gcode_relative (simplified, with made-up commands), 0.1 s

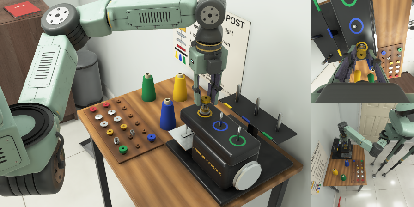R 698 51 197, 0 0 -100, -97 25 0, 32. Base. Camera 220 -506 715, 40 70 -59, 85 -52 -3

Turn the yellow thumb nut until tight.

G91 G1 X0.0 Y0.0 Z0.0 A0.0 B0.0 C11.9 S31.7
